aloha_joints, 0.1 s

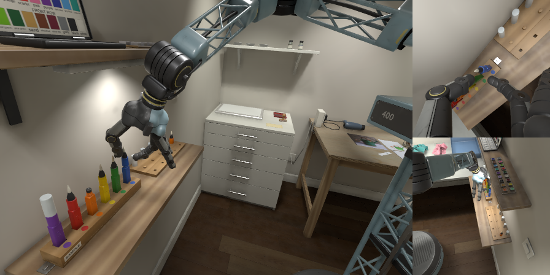R joints 46 69 62 103 75 -52 45, 844 -78 144, 44 -13 -89, -85 -38 -36, 27, tips 0 -27 176, 30 125 157, 0 24 178, -30 125 157. Torso joints 694. Base. Camera 643 451 443, -3 -91 -41, -100 0 7
[0.798, 1.213, 1.090, 1.792, 1.314, -0.904, 0.781, 0.18, 0.000, -0.027, 0.176, 0.030, 0.125, 0.157, 0.000, 0.024, 0.178, -0.030, 0.125, 0.157, 0.694, 0.000, 0.000, 0.000]

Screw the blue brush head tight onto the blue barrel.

[0.797, 1.215, 1.088, 1.789, 1.312, -0.903, 0.780, 0.18, 0.000, -0.026, 0.176, 0.030, 0.125, 0.157, 0.000, 0.024, 0.178, -0.030, 0.125, 0.157, 0.694, 0.000, 0.000, 0.000]
